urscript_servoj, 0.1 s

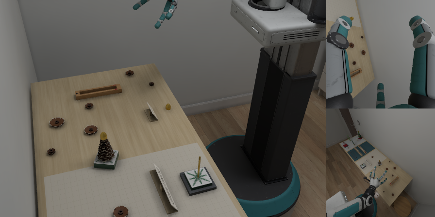R joints 9 -3 145 120 43 -67, 560 76 426, 80 48 -36, 57 -80 19, 158, tips 0 -90 147, 85 -28 147, 53 73 147, -53 73 147, -85 -28 147. Torso joints 840. Base. Camera 820 1256 891, -20 -77 -60, -97 25 0
servoj([0.1500, -0.0500, 2.5269, 2.0980, 0.7552, -1.1715])
rq_move(0)
set_thumb([0.000, -0.090, 0.147])
set_index([0.085, -0.028, 0.147])
set_middle([0.053, 0.073, 0.147])
set_ring([-0.053, 0.073, 0.147])
set_little([-0.085, -0.028, 0.147])
set_torso([0.840])
set_base([0.000, 0.000, 0.0000])

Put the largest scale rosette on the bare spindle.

servoj([0.1473, -0.0498, 2.5250, 2.0989, 0.7517, -1.1703])
set_base([0.001, 0.003, 0.0001])
